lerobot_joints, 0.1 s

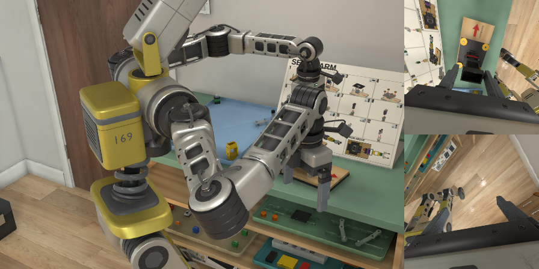R joints 97 110 -74 134 -75 108 -155, 220 -409 249, 0 0 -100, 0 -100 0, 110. L joints 96 1 -93 60 -83 91 -10, 513 -27 195, 0 0 -100, -93 -37 0, 57. Torso joints 414. Base. Camera -348 -1146 876, 37 81 -46, 89 -44 -6
{"right_j1.pos": 97.4, "right_j2.pos": 110.0, "right_j3.pos": -73.9, "right_j4.pos": 133.5, "right_j5.pos": -75.5, "right_j6.pos": 108.3, "right_j7.pos": -154.5, "right_grip.pos": 100, "left_j1.pos": 96.0, "left_j2.pos": 1.4, "left_j3.pos": -92.8, "left_j4.pos": 60.1, "left_j5.pos": -83.3, "left_j6.pos": 90.7, "left_j7.pos": -9.7, "left_grip.pos": 52, "t1.pos": 414.2, "forward.pos": 0.0, "left.pos": 0.0, "turn_left.pos": 0.0}

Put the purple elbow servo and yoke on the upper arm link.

{"right_j1.pos": 97.4, "right_j2.pos": 110.1, "right_j3.pos": -73.9, "right_j4.pos": 133.5, "right_j5.pos": -75.5, "right_j6.pos": 108.3, "right_j7.pos": -154.5, "right_grip.pos": 100, "left_j1.pos": 96.1, "left_j2.pos": 1.5, "left_j3.pos": -92.8, "left_j4.pos": 60.5, "left_j5.pos": -83.3, "left_j6.pos": 90.7, "left_j7.pos": -9.5, "left_grip.pos": 52, "t1.pos": 414.2, "forward.pos": 0.0, "left.pos": 0.0, "turn_left.pos": 0.0}
